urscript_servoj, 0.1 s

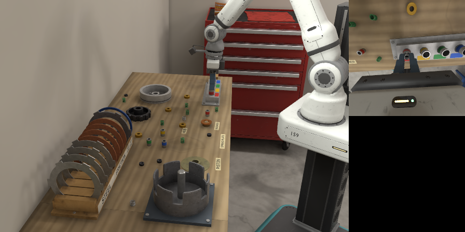R joints 84 23 121 0 36 -26, 111 -441 68, 0 -1 -100, -84 -54 0, 12. Torso joints 502. Base. Camera 1360 407 666, -69 -58 -44, -64 76 0
servoj([1.4574, 0.3986, 2.1038, 0.0029, 0.6282, -0.4543])
rq_move(226)
set_torso([0.502])
set_base([0.000, 0.000, 0.0000])

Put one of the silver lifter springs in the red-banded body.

rq_move(185)
